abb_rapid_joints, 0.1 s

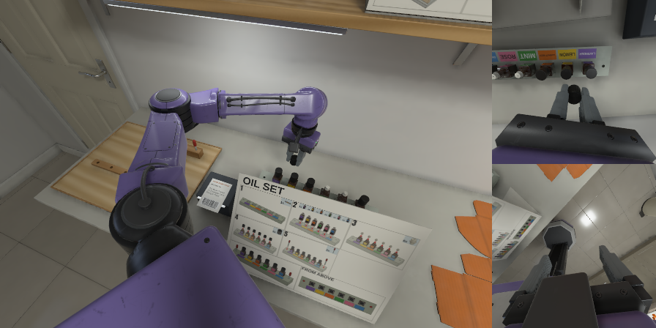R joints 161 76 58 130 1 -140 110, 310 -279 1242, 0 0 -100, 0 -100 0, 94. L joints 85 67 94 103 -57 -109 88, 498 331 1020, -1 0 -100, -29 96 0, 24. Torso joints 826. Base. Head 53 50. Camera 97 62 1538, 39 51 -77, 80 -60 0
T_ROB_R: MoveAbsJ [161.3,76.3,58.2,130.1,0.7,-140.0,109.5], vmax, fine, tool0;
T_ROB_R: g_MoveTo 94.0;
T_ROB_L: MoveAbsJ [85.3,67.0,93.5,102.8,-56.6,-109.5,87.9], vmax, fine, tool0;
T_ROB_L: g_MoveTo 23.8;
Set_torso [826.2];
Set_base [0.0,0.0,0.0];
Set_head [53.1,49.9];

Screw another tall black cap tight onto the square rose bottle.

T_ROB_R: MoveAbsJ [160.8,76.9,58.1,130.8,-0.4,-139.4,109.2], vmax, fine, tool0;
T_ROB_L: MoveAbsJ [84.3,51.3,94.4,94.0,-58.6,-109.6,95.1], vmax, fine, tool0;
T_ROB_L: g_MoveTo 14.3;
Set_torso [831.4];
Set_head [53.0,49.9];
